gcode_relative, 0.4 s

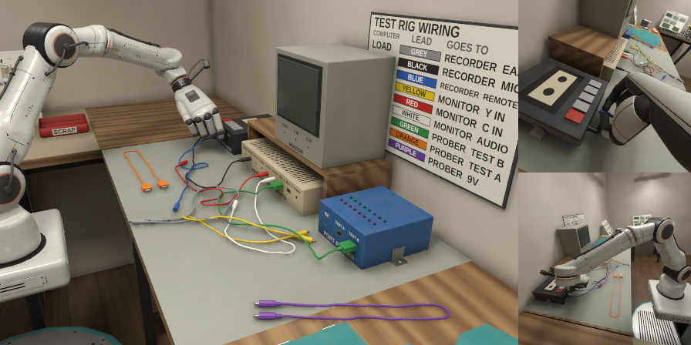R 690 213 34, 35 3 -94, 3 -100 -2, 0, tips 23 54 155, 26 79 157, 9 64 89, -14 62 80, -31 60 72. Base. Camera 223 -1093 519, 39 83 -40, 90 -43 0

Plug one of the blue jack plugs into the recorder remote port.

M100 (thumb) 1.1 3.8 -3.0
M100 (index) 1.1 -4.4 -3.4
